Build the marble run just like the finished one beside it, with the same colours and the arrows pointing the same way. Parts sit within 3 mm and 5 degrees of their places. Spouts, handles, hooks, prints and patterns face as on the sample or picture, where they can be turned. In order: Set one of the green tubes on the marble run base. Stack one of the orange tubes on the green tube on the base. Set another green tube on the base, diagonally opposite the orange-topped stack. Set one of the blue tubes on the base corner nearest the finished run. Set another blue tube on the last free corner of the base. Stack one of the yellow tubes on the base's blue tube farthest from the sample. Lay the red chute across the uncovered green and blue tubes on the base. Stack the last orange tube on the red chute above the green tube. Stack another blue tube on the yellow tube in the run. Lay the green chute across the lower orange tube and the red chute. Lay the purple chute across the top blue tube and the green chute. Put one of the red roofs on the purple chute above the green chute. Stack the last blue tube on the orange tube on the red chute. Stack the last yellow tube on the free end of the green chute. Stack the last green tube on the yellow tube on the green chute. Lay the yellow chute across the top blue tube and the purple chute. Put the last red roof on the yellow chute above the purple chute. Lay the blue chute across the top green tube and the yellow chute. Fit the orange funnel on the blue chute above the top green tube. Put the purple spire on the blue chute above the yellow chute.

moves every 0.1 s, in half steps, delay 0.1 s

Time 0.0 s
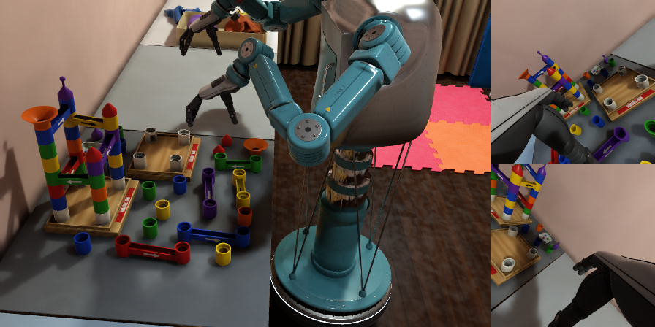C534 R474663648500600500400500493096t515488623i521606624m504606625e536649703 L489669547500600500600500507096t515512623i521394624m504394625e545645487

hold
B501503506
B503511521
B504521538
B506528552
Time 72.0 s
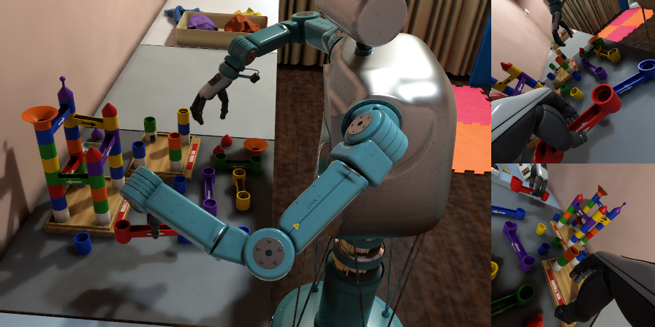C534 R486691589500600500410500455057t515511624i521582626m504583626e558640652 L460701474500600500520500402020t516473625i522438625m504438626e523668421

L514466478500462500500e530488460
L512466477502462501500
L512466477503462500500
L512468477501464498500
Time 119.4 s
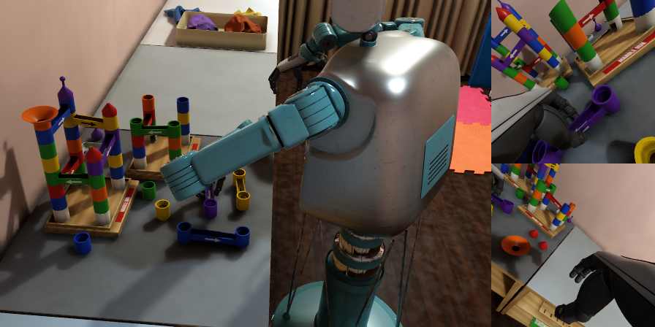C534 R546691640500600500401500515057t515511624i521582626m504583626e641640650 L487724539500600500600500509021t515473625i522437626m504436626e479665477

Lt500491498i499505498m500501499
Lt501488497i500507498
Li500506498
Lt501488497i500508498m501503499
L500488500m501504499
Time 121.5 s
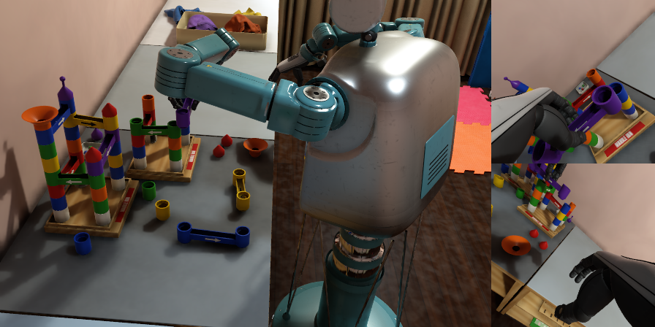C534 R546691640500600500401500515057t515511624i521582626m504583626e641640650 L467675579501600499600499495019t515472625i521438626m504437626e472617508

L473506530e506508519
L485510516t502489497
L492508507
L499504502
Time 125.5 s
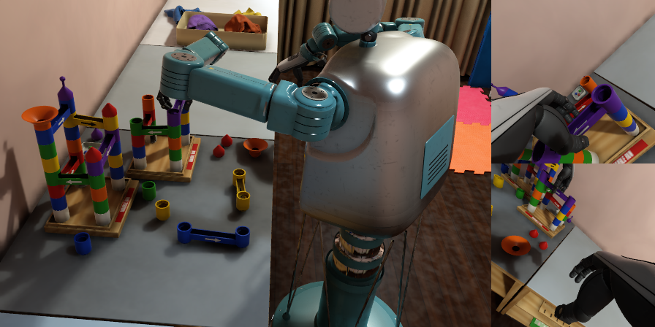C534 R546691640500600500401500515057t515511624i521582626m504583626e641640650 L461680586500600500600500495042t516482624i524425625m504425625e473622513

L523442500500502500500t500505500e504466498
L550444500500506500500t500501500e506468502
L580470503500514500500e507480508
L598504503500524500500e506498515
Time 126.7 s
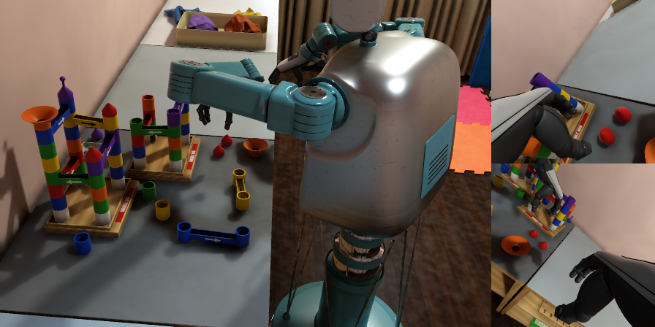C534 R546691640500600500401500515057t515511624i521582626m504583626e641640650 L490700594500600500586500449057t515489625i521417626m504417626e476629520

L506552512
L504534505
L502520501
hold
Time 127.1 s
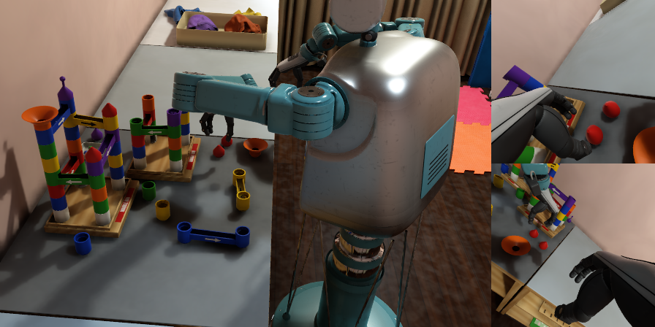C534 R546691640500600500401500515057t515511624i521582626m504583626e641640650 L491710596500600499584500445057t515489625i521417626m504417626e478636522

hold
L497500500
hold
hold
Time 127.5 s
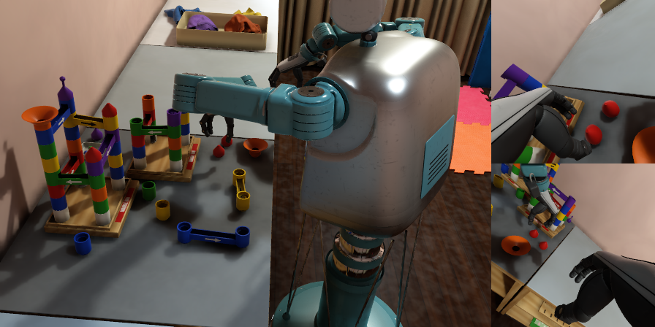C534 R546691640500600500401500515057t515511624i521582626m504583626e641640650 L491711596500600500584500445057t515489625i521417626m504417626e478637522

hold
L500522500502502501500t500495500i500505500m500506500
L500542500e506520505
L502554501t500495500i500505500m500506500e510526507
L500550503t500496500i500505500m500506500e510528507
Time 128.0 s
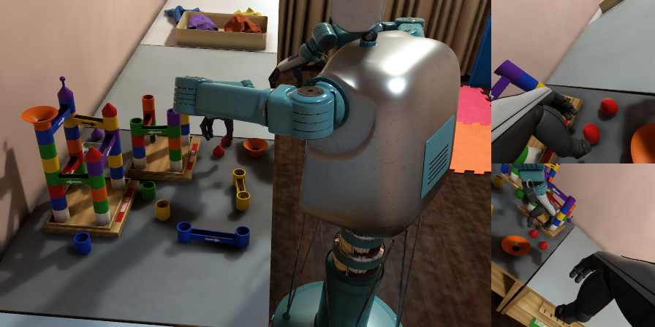C534 R546691640500600500401500515057t515511624i521582626m504583626e641640650 L491715596500600500583500445050t515486625i521421626m504421626e479639523

L500542500t500496500i500506500m500506500e508526503
L500530500t500496500i500506500m500506500e504518501
L500516500t500496500i500506500m500506500
L500508500t500496500i500506500m500506500
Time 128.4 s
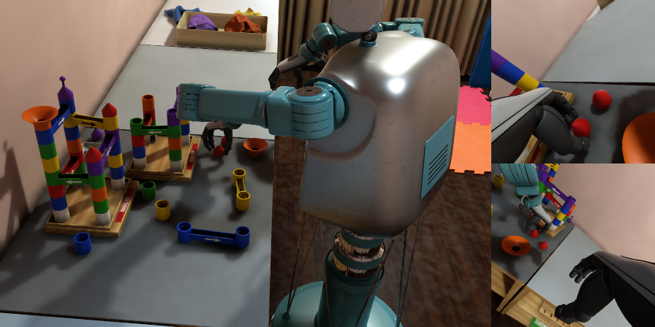C534 R546691640500600500401500515057t515511624i521582626m504583626e641640650 L491724597500600500583500445039t515481625i521427626m504428626e481645524

Lt500495500i500506500m500506500
Lt500500499i500501500m500506500
Lt500495499i500504499m500502499
Lt501488498i500507498m500503498
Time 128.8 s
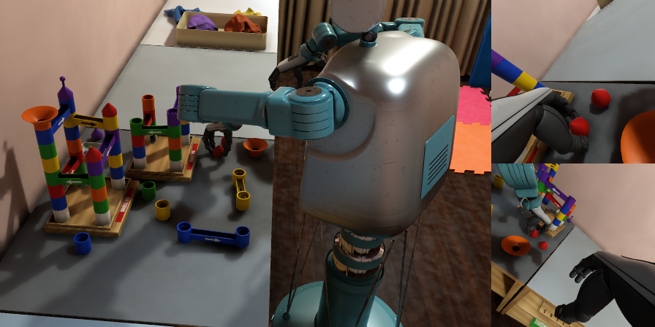C534 R546691640500600500401500515057t515511624i521582626m504583626e641640650 L491725597499600500583501445033t515480625i521431626m504434626e481645524

Lt501482496i500510497m500504497
L500490500t501482496i499510497
L500468500t501482496i499511497m500505498
L497440498
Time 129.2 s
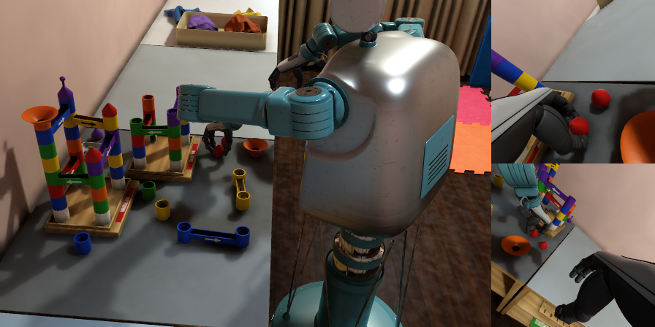C534 R546691640500600500401500515057t515511624i521582626m504583626e641640650 L491724597500600500583501445030t515478624i521432625m504434625e481645524

L495418494m501506498e481446486
L492406484e478436476
L485402474e475436464
L479402464e475438454
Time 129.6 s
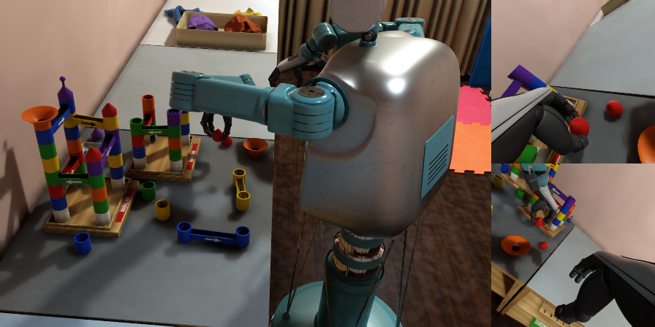C534 R546691640500600500401500515057t515511624i521582626m504583626e641640650 L490706594499600501583501445030t515479624i521432625m504434625e477635521

L476404459e477438448
L474404461e479440442
L470404463e485446444
L460408463498502499500e488446436
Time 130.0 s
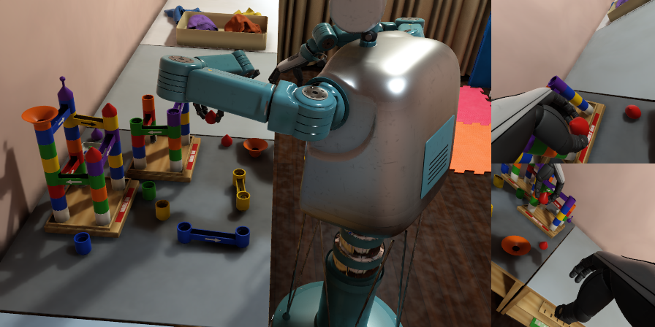C534 R546691640500600500401500515057t515511624i521582626m504583626e641640650 L485686586499600501583501444030t515479624i521432625m504434625e472622510

L450414460500504500500
L438428456500502500500
L424446451498498499500
L424462451498496499500
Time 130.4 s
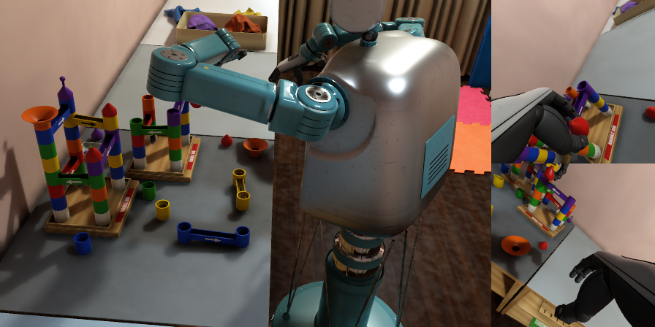C534 R546691640500600500401500515057t515511624i521582626m504583626e641640650 L473669577500600501582501443030t515479624i521432625m504434625e470613495

L434478455
L450492467
L466504479e501500476
L481510488
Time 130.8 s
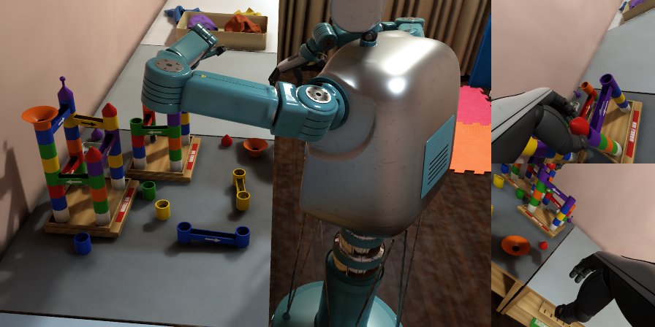C534 R546691640500600500401500515057t515511624i521582626m504583626e641640650 L461665569500600500583500444030t515479624i521432625m504434625e469613482

L494508495
L498504499
hold
hold
hold
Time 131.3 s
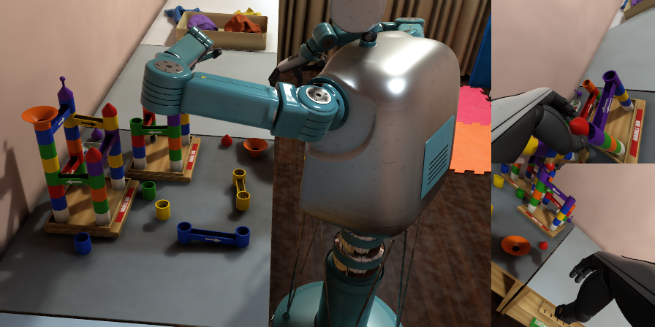C534 R546691640500600500401500515057t515511624i521582626m504583626e641640650 L459666568500600500583500445030t515479624i521432625m504434625e469613481

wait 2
L504504501
L506508502
L504512501
L502514501
L500518500
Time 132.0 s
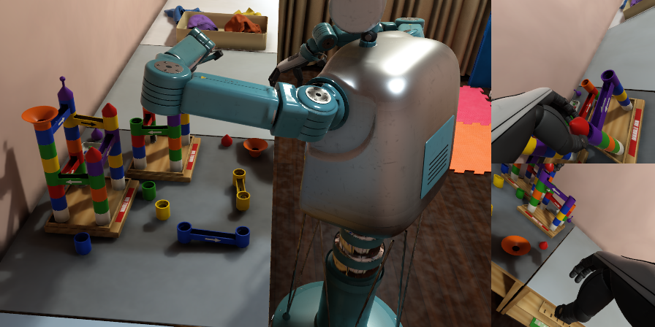C534 R546691640500600500401500515057t515511624i521582626m504583626e641640650 L460668568500600500583500444030t515479624i521432625m504434625e469614481

L500518500
hold
L500504500
hold
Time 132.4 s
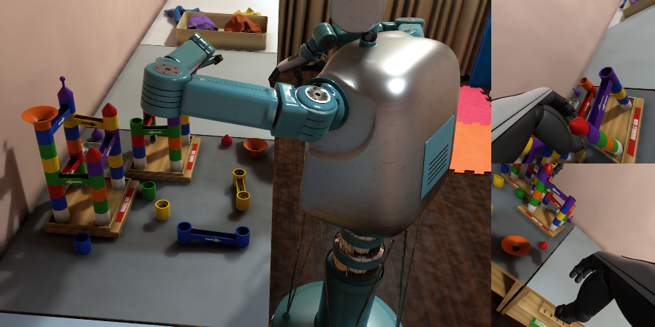C534 R546691640500600500401500515057t515511624i521582626m504583626e641640650 L460670568500600500583500444030t515479624i521432625m504434625e469615481

hold
L500508500t502479495i499514496
L501514498t503469490i499521493m500510496
L501520498t503466488i499523492m500511496
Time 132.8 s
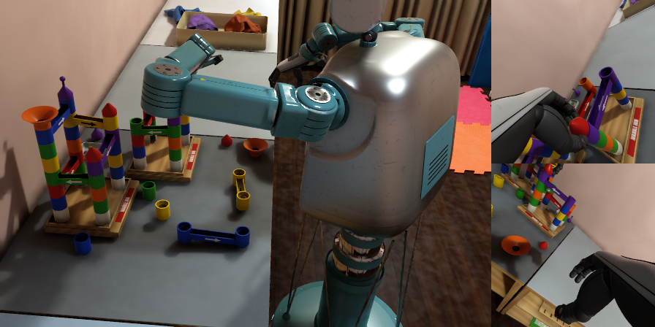C534 R546691640500600500401500515057t515511624i521582626m504583626e641640650 L460671568500600501583500444030t515478624i521432625m504434625e469615481

L502524497
L502524497
L501526496
L501528496
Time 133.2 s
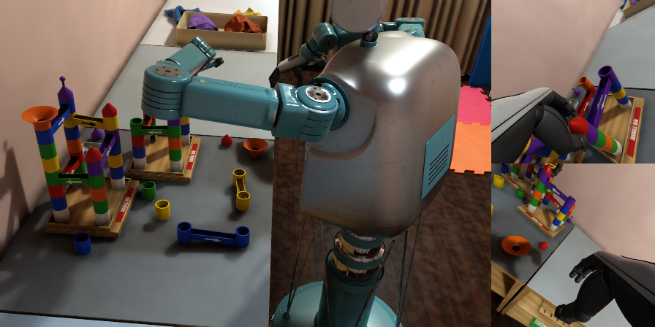C534 R546691640500600500401500515057t515511624i521582626m504583626e641640650 L460672568499600501583502445029t515477624i521432625m504434625e469616481

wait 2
L501514498t501483496i499512497m501506498
L500504500t500500501i500501500m500501500
L500502500t500501500i500499500m500499500
Lt500501500i500498500m500498500
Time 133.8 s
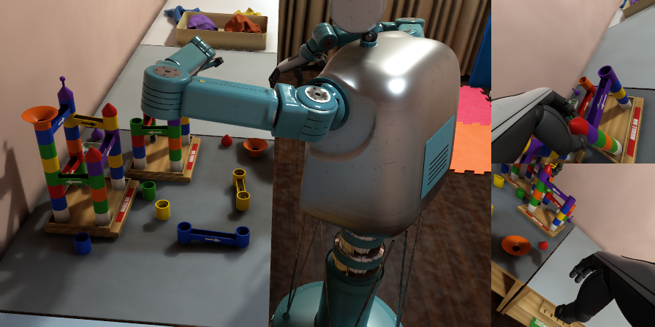C534 R546691640500600500401500515057t515511624i521582626m504583626e641640650 L460672568500600501583501445031t515479624i521432625m504434625e469616481

Lt500501499i500498500m500498500
Lt500502500i500498500m500497500
Lt500507500i500491500m500489500
Lt500510500i500487500m500486500
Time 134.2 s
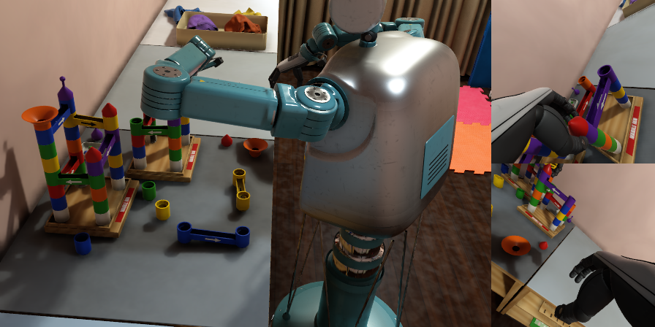C534 R546691640500600500401500515057t515511624i521582626m504583626e641640650 L460672568500600500583500444036t515481624i521429626m504431625e469617481

L500500503t500507500i500490500e497518500
Le496542499
Le496562499
Le497568500
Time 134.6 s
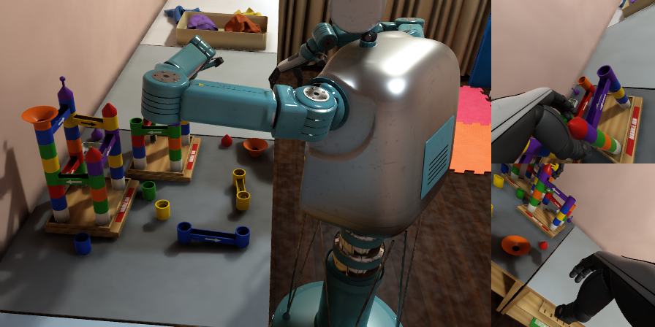C534 R546691640500600500401500515057t515511624i521582626m504583626e641640650 L460672568500600500583500444056t515489624i522418626m504418625e468621481

Le500570503
L500500500e504568505
Le507568510
Le510570513
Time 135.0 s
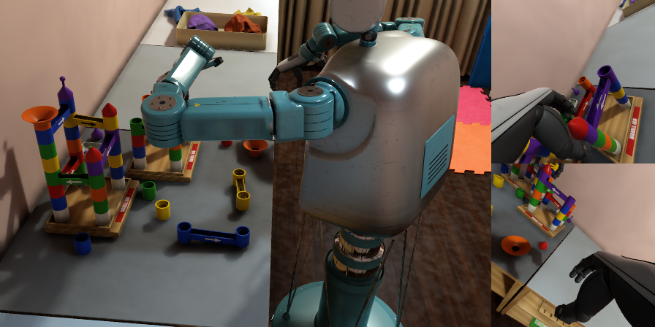C534 R546691640500600500401500515057t515511624i521582626m504583626e641640650 L460672568500600500583500444057t515489624i522417626m504417625e468635482

Le514568518
Le517568520
Le521570526
Le527570530
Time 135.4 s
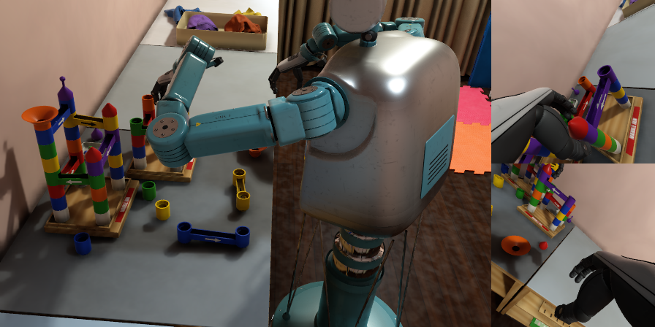C534 R546691640500600500401500515057t515511624i521582626m504583626e641640650 L460672568500600500583500444057t515489624i522417626m504417625e471649486

Le531566536
Le534564538
Le539562542
Le539552542
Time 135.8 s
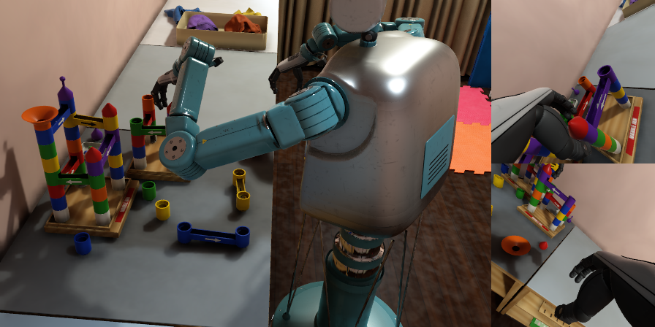C534 R546691640500600500401500515057t515511624i521582626m504583626e641640650 L460672568500600501583500444057t515489624i522417626m504417625e477663493

hold
hold
hold
L500476500
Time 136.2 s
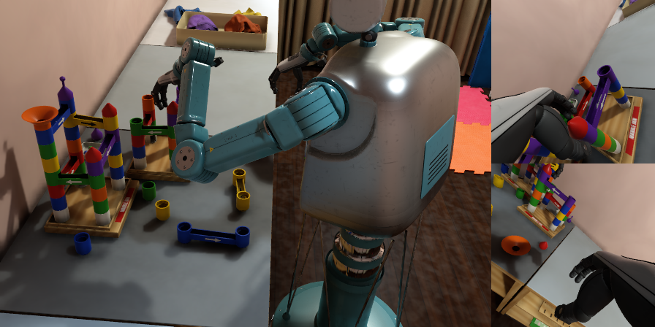C534 R546691640500600500401500515057t515511624i521582626m504583626e641640650 L460672568500600500583500444057t515489624i522417626m504417625e482670498

L499454494
L496452469502498501500e472462477
L492464441e465458436
L486488415500496500500e470462397
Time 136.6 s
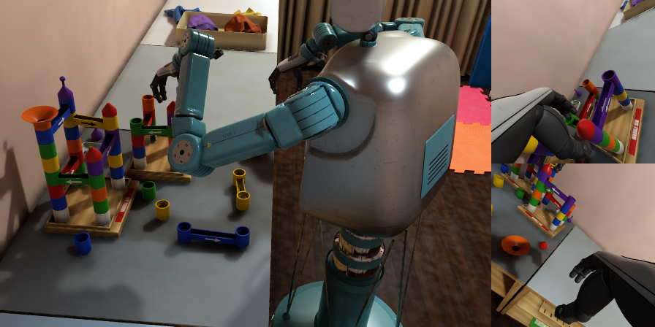C534 R546691640500600500401500515057t515511624i521582626m504583626e641640650 L460665566500600501583501445057t515489624i522417626m504417625e479666497

L486512399498492499500e488476379
L485526394498490499500e508494376
L484530395500492500500e523502380
L482536397500492500500e534498378
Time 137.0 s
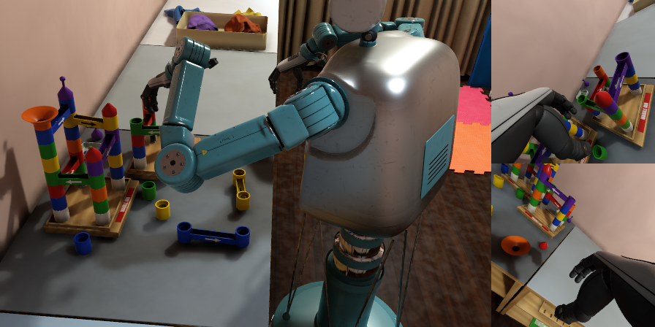C534 R546691640500600500401500515057t515511624i521582626m504583626e641640650 L457666546499600501586501449057t515489624i522417626m504417625e476660474

L482538397498492499500
L483538400498490499500
L482538407500488500500
L480540410500486500500e561494418
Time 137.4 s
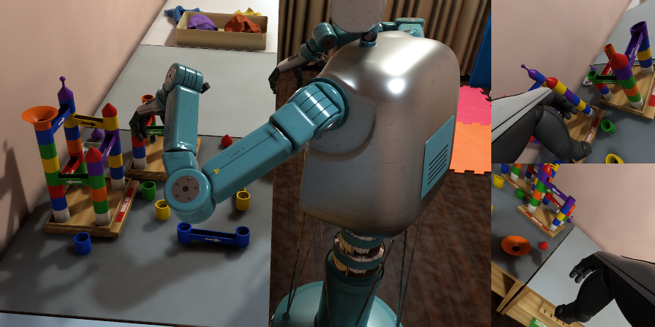C534 R546691640500600500401500515057t515511624i521582626m504583626e641640650 L453674524499600500589501455057t515489624i522417626m504417625e485658448

L477544410500482500500e569530444
L472550407498476499500
L468554406498472499500
L462558411498470499500
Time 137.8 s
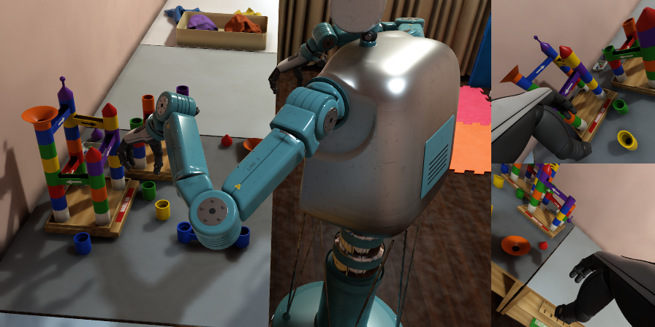C534 R546691640500600500401500515057t515511624i521582626m504583626e641640650 L448682505499600501594501466057t515489624i522417626m504417625e499661434

L452562417498470499500
L437558430497474500500
L424554445499478502500
L410546463499484502500
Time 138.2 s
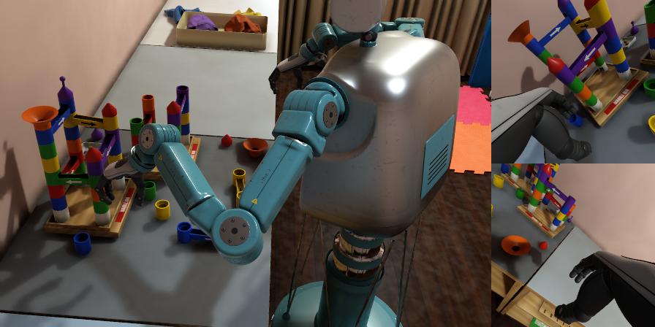C534 R546691640500600500401500515057t515511624i521582626m504583626e641640650 L438695488500600501599500486057t515489624i522417626m504417625e508667431

L402540477500490500500
L410536487
L428538496
L456536502499500502500
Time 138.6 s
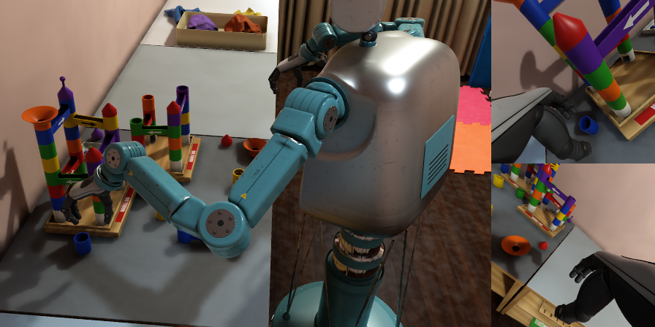C534 R546691640500600500401500515057t515511624i521582626m504583626e641640650 L419703482500600501600500494057t515489624i522417626m504417625e501666436

L478532503
L492522501
L497510500
L500504503
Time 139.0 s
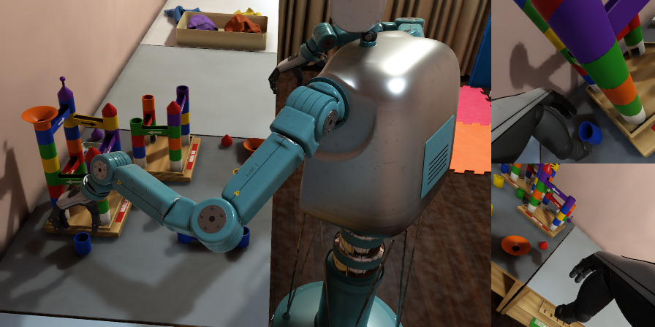C534 R546691640500600500401500515057t515511624i521582626m504583626e641640650 L412710482500600500600500494057t515489624i522417626m504417625e498668440

hold
hold
L500500500
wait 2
L501518498t500494500i500504500m501504500
